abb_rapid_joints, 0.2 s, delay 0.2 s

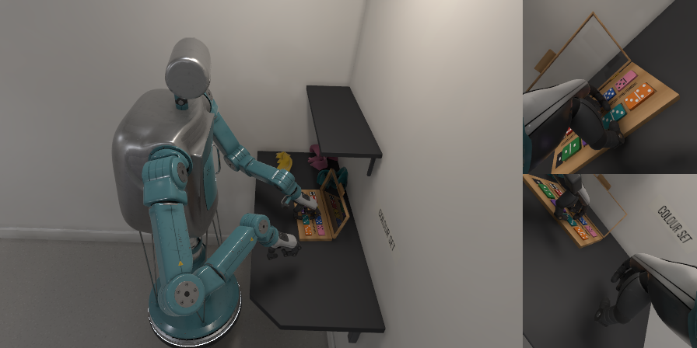R joints 25 57 -44 132 26 -69 47, 402 -216 73, 0 0 -100, 97 25 0, 23, tips 16 21 106, 16 73 108, 6 44 74. L joints 32 2 -47 89 -9 -82 52, 506 24 12, 0 0 -100, -100 -9 0, 15, tips 17 -25 107, 18 -66 109, 7 -44 66. Torso joints 308. Base. Camera 322 -902 961, 0 79 -61, 100 2 3
T_ROB_R: MoveAbsJ [24.6,56.9,-44.4,132.0,25.6,-68.9,47.0], vmax, fine, tool0;
T_ROB_R: g_MoveTo 22.6;
T_ROB_R: Set_thumb [16.2,20.7,106.2];
T_ROB_R: Set_index [16.4,73.2,107.8];
T_ROB_R: Set_middle [6.4,43.5,74.2];
T_ROB_L: MoveAbsJ [32.4,2.3,-46.9,89.2,-9.1,-81.7,52.1], vmax, fine, tool0;
T_ROB_L: g_MoveTo 14.9;
T_ROB_L: Set_thumb [17.5,-25.3,106.5];
T_ROB_L: Set_index [17.8,-66.2,108.6];
T_ROB_L: Set_middle [6.7,-44.3,65.7];
Set_torso [308.4];
Set_base [0.0,0.0,0.0];

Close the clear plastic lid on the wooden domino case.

T_ROB_R: g_MoveTo 22.8;
T_ROB_R: Set_thumb [16.1,20.5,106.2];
T_ROB_R: Set_index [15.9,73.2,107.7];
T_ROB_R: Set_middle [6.4,43.5,74.3];
T_ROB_L: MoveAbsJ [32.7,2.3,-46.7,90.2,-8.8,-82.9,51.7], vmax, fine, tool0;
T_ROB_L: g_MoveTo 17.2;
T_ROB_L: Set_thumb [17.5,-25.0,106.6];
T_ROB_L: Set_index [16.9,-69.0,107.5];
T_ROB_L: Set_middle [6.7,-43.6,74.1];
